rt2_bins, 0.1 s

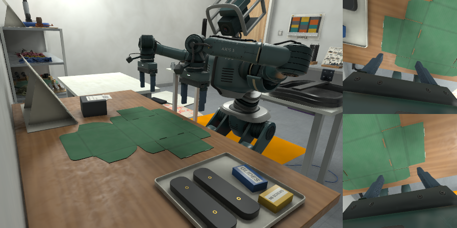R 434 -159 138, 0 0 -100, 0 -100 0, 90. L 446 197 152, -1 0 -100, 0 -100 0, 88. Base. Camera 965 807 399, -54 -77 -34, -82 56 3

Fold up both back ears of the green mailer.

0 141 124 122 128 129 128 129 140 129 120 127 127 128 128 128 128 128
